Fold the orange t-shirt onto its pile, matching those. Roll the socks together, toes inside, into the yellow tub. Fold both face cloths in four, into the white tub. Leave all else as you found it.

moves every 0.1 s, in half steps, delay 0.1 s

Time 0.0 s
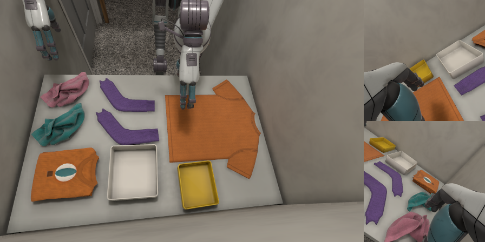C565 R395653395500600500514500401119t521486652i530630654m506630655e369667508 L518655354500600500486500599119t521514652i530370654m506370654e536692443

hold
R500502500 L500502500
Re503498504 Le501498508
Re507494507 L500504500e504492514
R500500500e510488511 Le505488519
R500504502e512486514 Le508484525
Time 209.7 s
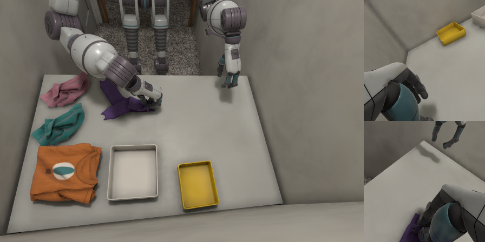C565 R484696360487599499599513506006t521545653i531570656m506573654e388667430 L568678388500600500465500594042t521473653i530411655m506411655e561680512

R500498500501500496500t500481500i499516499m500515500
R500496500t500494499i499510499
R500496500501500496500m500503500
R500496500501500496500
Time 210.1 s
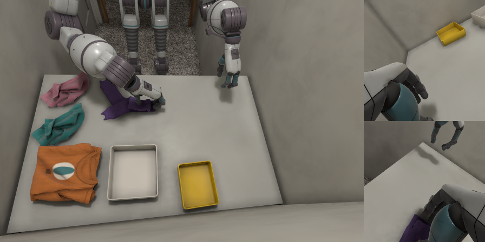C565 R484696360489599499599511506051t521521653i530593655m506593655e388667431 L568678388500600500465500594042t521473653i530411655m506411655e561680512

R500496500501500496500
hold
R500498500500500498500
R500498500500500498500
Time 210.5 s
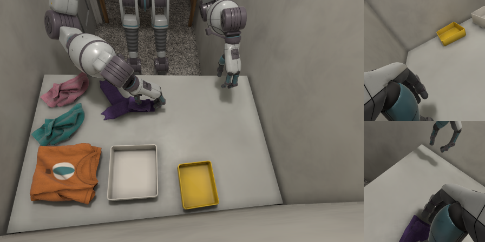C565 R484695360491600500599509506052t521521653i530595654m506594655e387667431 L568678388500600500465500594042t521473653i530411655m506411655e561680512

R500498500500500498500
R500498500500500498500
hold
hold
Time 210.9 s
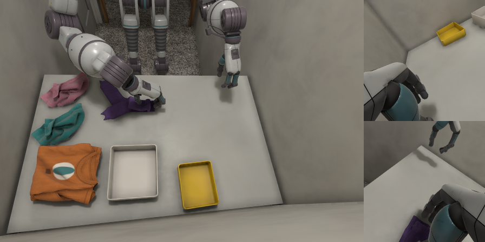C565 R484695360493600500600507506052t521521653i530595654m506594655e387667431 L568678388500600500465500594042t521473653i530411655m506411655e561680512

hold
R502504500500500498500
R504508499
R505512497
R503512496498500498500
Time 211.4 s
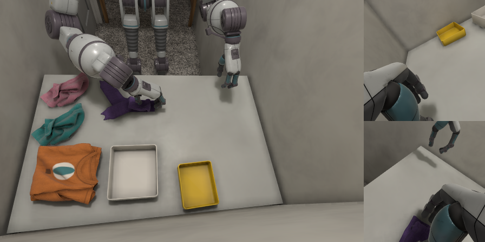C565 R485696360493600500600507506052t521521653i530595654m506594655e387668432 L568678389500600500465500594042t521473653i530411655m506411655e561680512

R503512496
R503512496500500498500
hold
hold
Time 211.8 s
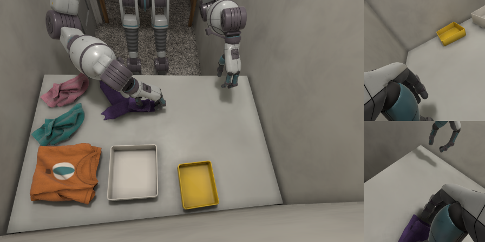C565 R485698359495600500600505506052t521521653i530595654m506594655e388668432 L568678389500600500465500594042t521473653i530411655m506411655e561680512

hold
R500506500
R500514500
R500518502
R500514502
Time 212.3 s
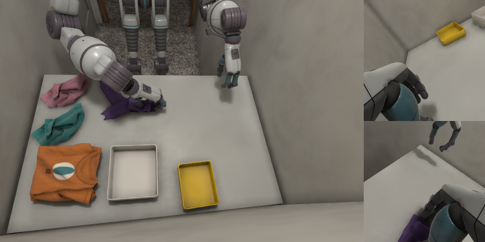C565 R486699359495600500600505506052t521521653i530595654m506594655e388668433 L568678389500600500465500594042t521473653i530411655m506411655e561680512

R500508500
hold
hold
hold
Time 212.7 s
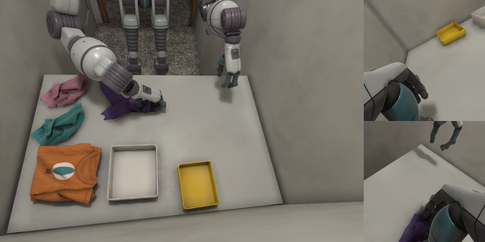C565 R486701359495600500600505506052t521521653i530594654m506594654e388669433 L568678389500600500465500594042t521473653i530411655m506411655e561680512

R498504500t500502500i500499500m500498500
R496504499499500504500t500505500i500496500m500495500
hold
R494506499499500504500t500504500m500495500
R494506499t500504500i500496500m500495500
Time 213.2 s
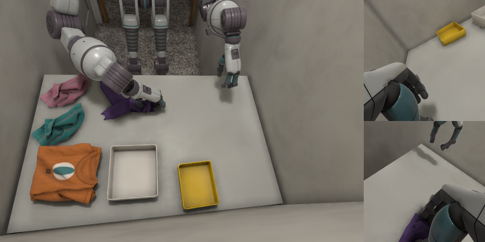C565 R485701359495600500600505506046t521525653i530592654m506590654e388668433 L568679389500600500465500594042t521473653i530411655m506411655e561680512

R494506499499500504500m500495500
R494506499t500503500i500496500m500495500
R494506499499500506500t500503500i500496500m500495500
R492506499t500503500i500496500m500495500
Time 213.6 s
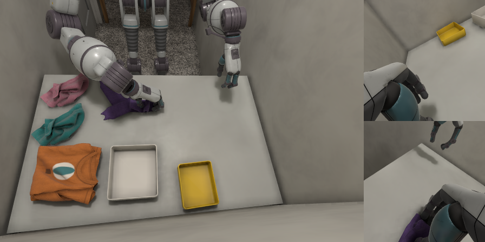C565 R485701359494600500600506506039t522528653i530591654m506584654e388668433 L568678389500600500465500594042t521473653i530411655m506411655e561680512

Rt500503500i500496500m500495500
R492506499499500504500t500504500i500496500m500495500
R494508499499500506500i500496500m500495500
R494508499t500504500i500496500m500495500
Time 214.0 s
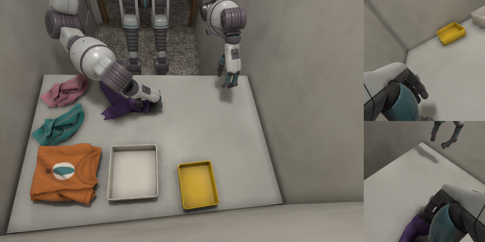C565 R484701359492600500600508506030t522532653i530587654m506577655e387668432 L568679389500600500465500594042t521473653i530411655m506411655e561680512

R494508499t499504500i500496500m500495500
R492508499499500504500t499504500i500496500m500495500
R492508499499500506500t500504500i500496500m500495500
R492508499t500504500i500496500m500494500
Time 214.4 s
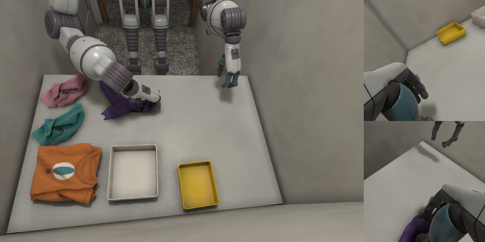C565 R484701359491600499599509506022t521536653i530585654m506572655e387668432 L568679389500600500465500594042t521473653i530411655m506411655e561680512

R492508499t500504500i500496500m500494499
R494508499499500504500t500504500i500496500m500494499
Rt500504500i500496500m500495500
Rt500505500i500496500
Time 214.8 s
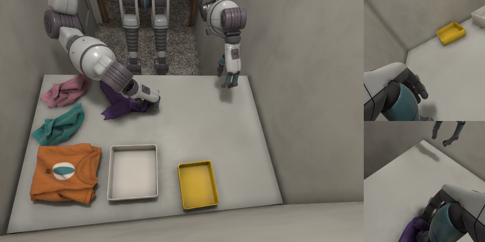C565 R483701359489599499599511506012t522541653i530580654m506565654e387667432 L568679389500600500465500594042t521473653i530411655m506411655e561680512

Rt500505500i500496501
Rt500506499i500497500
Rt500507499i500495500
Rt499507499i500495500
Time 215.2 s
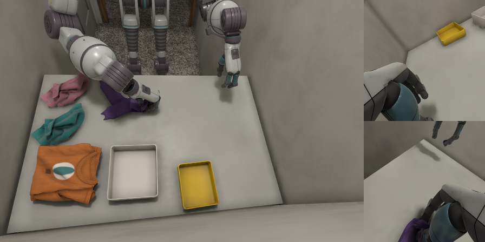C565 R483701359489599499599511506005t522544654i530575655m506563656e387667431 L568678389500600500465500594042t521473653i530411655m506411655e561680512

Rt499502499i500495500
Ri500495500
Ri500494500
R496506499i500494500
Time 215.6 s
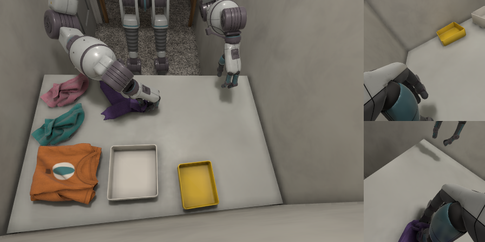C565 R483701359488599499599512506002t522544654i530570655m506563656e387667431 L568678389500600500465500594042t521473653i530411655m506411655e561680512

R496502499500500500500i500493500
R498494500500500498500t500505499i500494499m500497499
R502484498501500496500t501516496i500491496m501494497
R504476499501500496500t503526491i499485493m501491495
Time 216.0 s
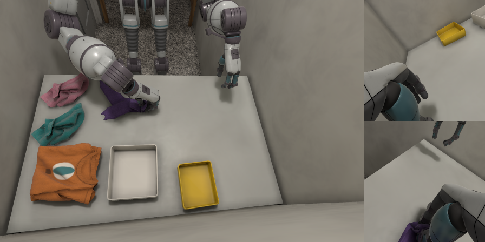C565 R482700359489599499599511506001t521542654i530565656m506563656e386667432 L568679388500600500465500594042t521473653i530411655m506411655e561680512

R506468499501500494500t503531488i499481491m501489494
R506464501501500494500i499481492
R506460499501500492500
R508462499501500492500i493486493e506500499
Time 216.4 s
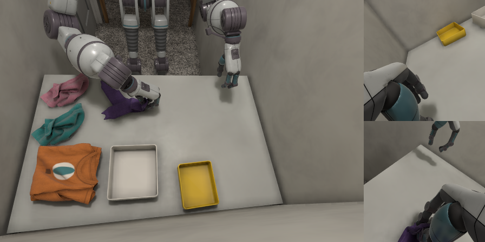C565 R484694359493600500600507506000t521545653i536562654m506562655e386667431 L568678388500600500465500594042t521473653i530411655m506411655e561680512

R506464499501500492500e508502499
R506468501501500494500i495485493
R504476501501500496500i498483492
R504480499501500496500
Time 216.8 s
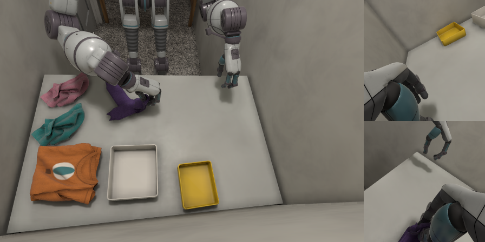C565 R485687359498600500600502506000t519545653i529564654m506562655e387667430 L568679388500600500465500594042t521473653i530411655m506411655e561680512

Ri501482492
R502496500
hold
hold
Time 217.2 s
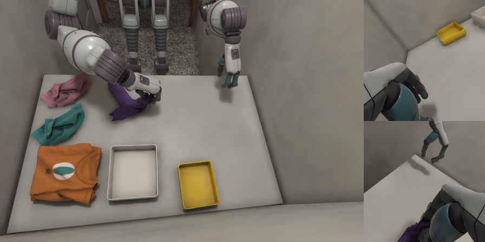C565 R486684359500600500600500506000t520545653i529564655m506562656e388666429 L568678388500600500465500594042t521473653i530411655m506411655e561680512

R500502500
hold
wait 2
R504490499
R509480497500500498500
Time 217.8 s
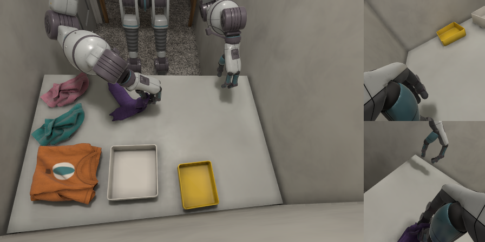C565 R486684359500600500600500506000t520545653i531564655m506562656e388666429 L568678388500600500465500594042t521473653i530411655m506411655e561680512

R511472496499498496500
R511472496
R513466496500498498500
R515460494501498496500
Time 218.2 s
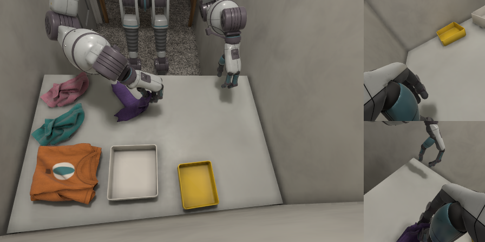C565 R488679358502600500600498507000t520545653i531564655m506562656e389665427 L568678388500600500465500594042t521473653i530411655m506411655e561680512

R517456495501498496500
R519452495501498496500
R522444491501496496500
R524438491501496494500
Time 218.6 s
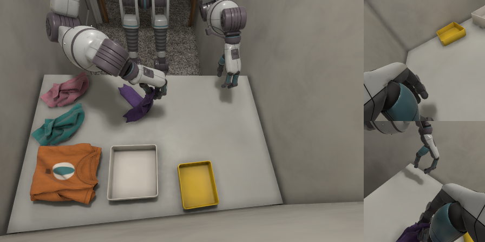C565 R491670357504600500600496508000t520545653i531564655m506562656e392663423 L568678388500600500465500594042t521473653i530411655m506411655e561680512

R524434489501496494500
R524432489501498492500e531484468
R526428488501496492500e533482469
R526430490502496490500e533482469
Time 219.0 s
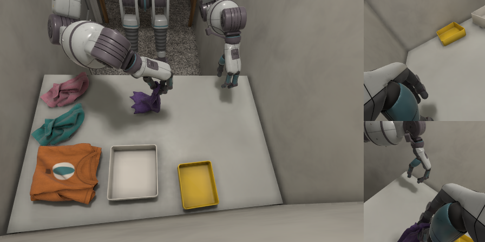C565 R497655355509600501599490511000t520545653i531564655m506562656e397660416 L568678388500600500465500594042t521473653i530411655m506411655e561680512

R526428488502496490500e529478466
R524432489503496490500e529480468
R522432489501496492500e529476470
R522436489501498492500
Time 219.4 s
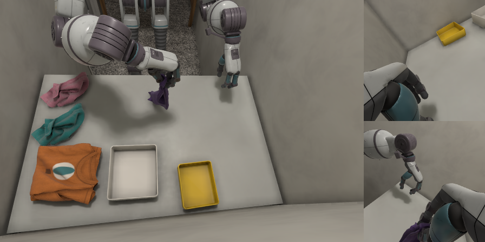C565 R502640353516599503598484514000t520545653i531564655m506562656e404655409 L568678388500600500465500594042t521473653i530411655m506411655e561680512

R522442491501498492500
R517448493501498492500
R515454492501498494500e502474472
R513458492501498494500e487466468
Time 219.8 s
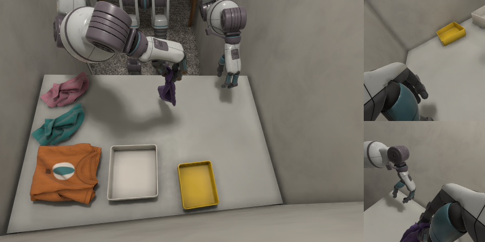C565 R506630351520598504597479515000t520545653i531564655m506562656e409651404 L568679389500600500465500594042t521473653i530411655m506411655e561680512

R511462494501498494500e488470474
R509468495501498494500
R509472495501498496500
R509476495501498496500
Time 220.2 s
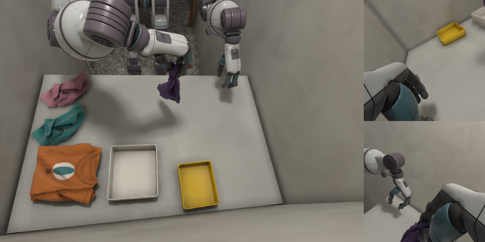C565 R509621350524597505595475517000t520545653i531564655m506562656e408645398 L568678388500600500465500594042t521473653i530411655m506411655e561680512

R507484497
hold
hold
hold
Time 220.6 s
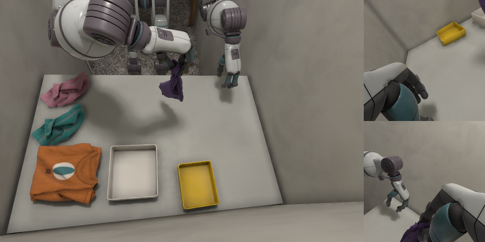C565 R510619350525597505595474518000t520545653i531564655m506562656e409644397 L568679388500600500465500594042t521473653i530411655m506411655e561680512

hold
hold
hold
hold
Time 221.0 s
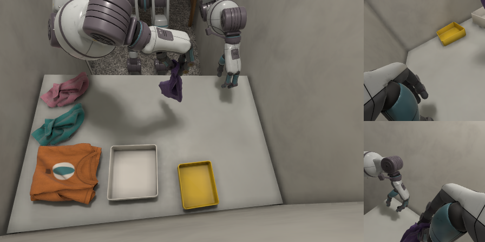C565 R510619350526597505595474518000t520545653i531564655m506562656e409644397 L568678388500600500465500594042t521473653i530411655m506411655e561680512

hold
hold
hold
hold
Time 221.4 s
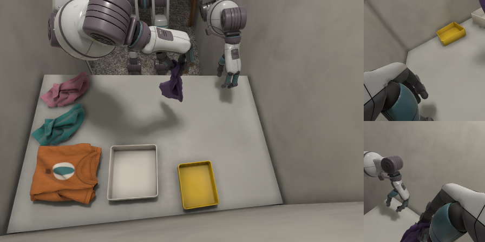C565 R510619350526597505595474518000t520545653i531564655m506562656e409644397 L568678388500600500465500594042t521473653i530411655m506411655e561680512

hold
hold
hold
hold
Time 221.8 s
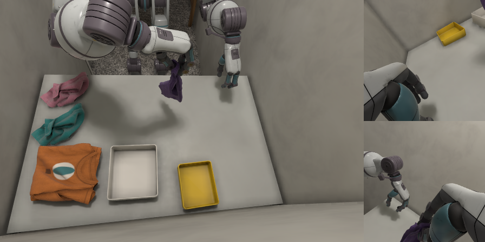C565 R510619350526597505595474518000t520545653i531564655m506562656e409644397 L568678388500600500465500594042t521473653i530411655m506411655e561680512

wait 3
R500508500500500502500
R500518498
R500524498500500502500
R502526498499500504500
R502526498
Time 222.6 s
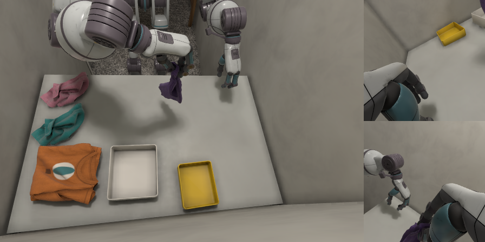C565 R510621349525597505595475518000t520545653i531564655m506562656e409644398 L568678389500600500465500594042t521473653i530411655m506411655e561680512

R504528499499500504500
R504528499499500504500
R504528501497500504500
R506528499497500504500
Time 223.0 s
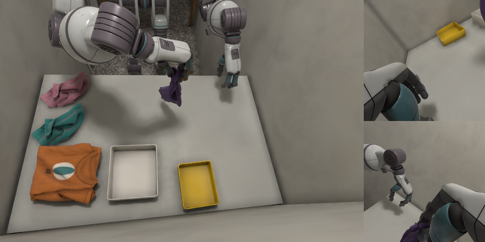C565 R510627349522597505596477518000t520545653i531564655m506562656e408646399 L568678388500600500465500594042t521473653i530411655m506411655e561680512

R506530499499500504500
R508530499499500506500
R510532500499500506500
R514532500499500506500
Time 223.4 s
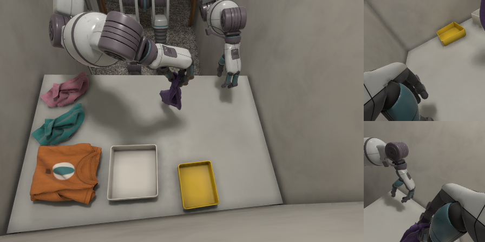C565 R512632349519598504596480518000t520545653i531564655m506562656e408647400 L568678388500600500465500594042t521473653i530411655m506411655e561680512

R518532501499500506500
R528530502497500506500
R538528502497500508500e513492492
R546528505499500508500e509480481
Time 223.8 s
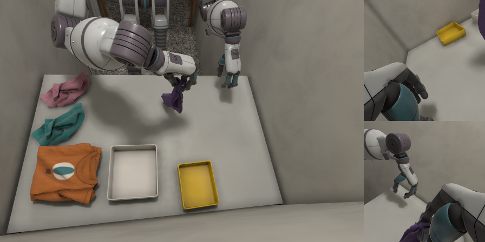C565 R515640349515599503597485518000t520545653i531564655m506562656e410647400 L568678388500600500465500594042t521473653i530411655m506411655e561680512

R550528504499500508500e511478479
R554530504499500508500e510474477
R556532506497500508500e517474478
R552532506497502508500e524484488
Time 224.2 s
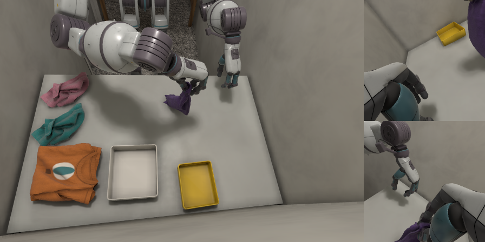C565 R524645349509600502598491518000t520545653i531564655m506562656e413643396 L568679388500600500465500594042t521473653i530411655m506411655e561680512

R550538506499500508500
R548540505499500508500
R546540505497500506500
R544540505497500506500
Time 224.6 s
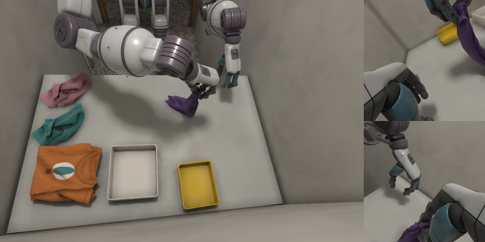C565 R536654351502600501598498518000t520545653i531564655m506562655e420641394 L568679389500600500465500594042t521473653i530411655m506411655e561680512

R543542507497500508500
R543540507497500508500
R542540506497500508500
R540540504499500506500
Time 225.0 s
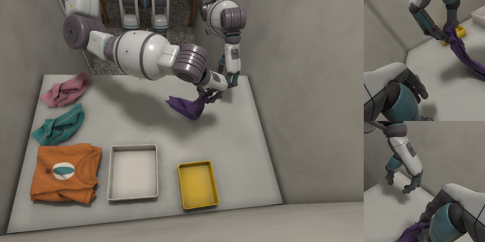C565 R544662352497600500598503518000t520545653i531564655m506562655e428641395 L568678388500600500465500594042t521473653i530411655m506411655e561680512

R538540504499500506500
R534540503499500506500
R534538505497500506500
R532536505497500506500
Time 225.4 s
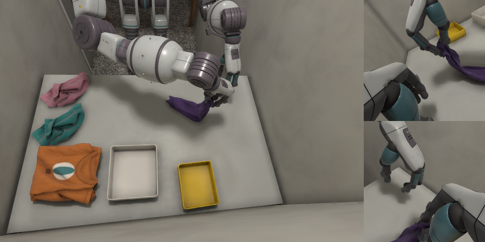C565 R552671353492600499598508518000t520545653i531564655m506562655e436640396 L568678388500600500465500594042t521473653i530411655m506411655e561680512

R530534505497500504500
R526532502497500504500
R524532504499500504500e517490495
R524528504e510480485
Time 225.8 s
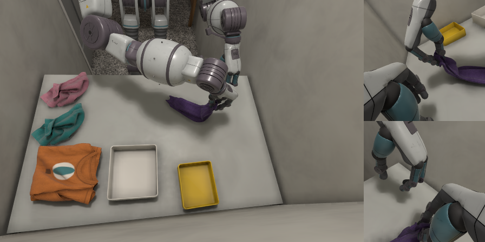C565 R558678353488599498598512518000t520545653i531564655m506562655e442640397 L568678389500600500465500594042t521473653i530411655m506411655e561680512

R520528501500500502500e510482489
R518524501498500502500e513486496
R518524503497500504500e515488496
R518522503e513488494
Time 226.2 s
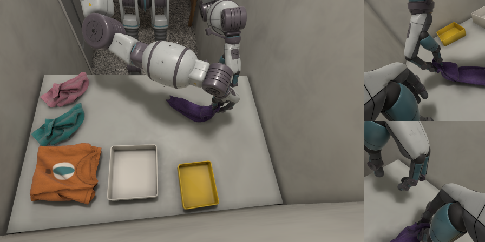C565 R562684354486599498597514518000t520545653i531564655m506562655e445636395 L568678388500600500465500594042t521473653i530411655m506411655e561680512

R516522502500500502500e511488494
R512518500e509486493
R512518502500500502500e509486493
R512518502e509486493
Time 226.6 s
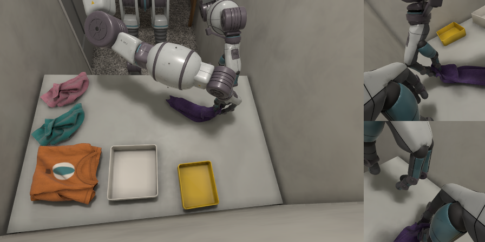C565 R565687354484599497597516518000t520545653i531564655m506562655e448634393 L568678389500600500465500594042t521473653i530411655m506411655e561680512

R510516502500500502500e509488493
R506508499e507490497
hold
hold
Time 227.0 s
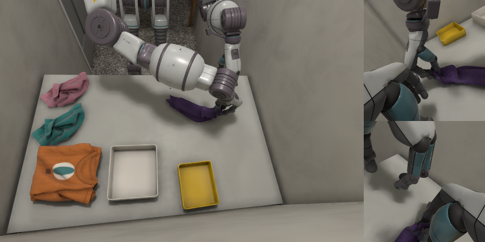C565 R567691354483598497597517518000t520545653i531564655m506562655e449631392 L568678388500600500465500594042t521473653i530411655m506411655e561680512

hold
hold
hold
R504508501500506498500e498500498
R508518499500510498500e496500497
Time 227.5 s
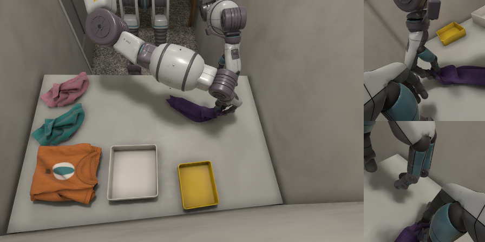C565 R568691354483598497597517518000t520545653i531564655m506562655e449631392 L568678388500600500465500594042t521473653i530411655m506411655e561680512

R510524500501512496500e498498498
R510522498501510496500e498498498
R509520497499510496500e496496497
R508522499500510498500e496500497
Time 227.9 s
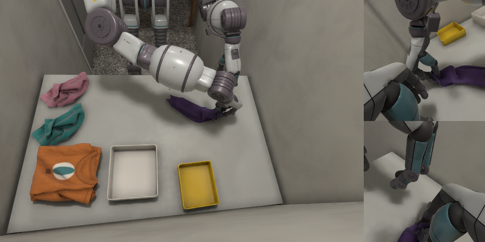C565 R570695354485599498598515511000t520545653i531564655m506562655e449631392 L568678388500600500465500594042t521473653i530411655m506411655e561680512

R504514499500508498500e496500499
hold
hold
hold
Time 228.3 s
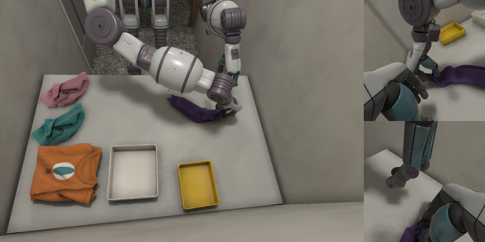C565 R571698354486599500599514506000t520545653i531564655m506562655e449631392 L568679389500600500465500594042t521473653i530411655m506411655e561680512

hold
hold
hold
R500498498
hold
